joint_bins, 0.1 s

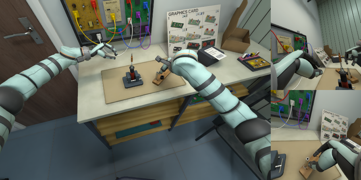R joints 63 30 -33 92 51 -92 107, 664 -73 100, 17 43 -89, 93 -37 0, 10, tips 13 23 104, 13 55 105, 6 37 63. L joints 72 52 -54 55 -32 53 113, 699 165 152, 0 -82 -57, -77 36 -52, 7, tips 13 -30 105, 18 -49 106, 4 -49 106. Torso joints 144. Camera 215 8 515, 60 7 -79, 9 -100 -2

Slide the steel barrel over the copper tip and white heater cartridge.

128 128 128 128 128 129 127 34 128 128 128 128 128 128 128 128 128 128 128 128 128 128 128 128 21 128 128 128 128 128 128 128 128 128 128
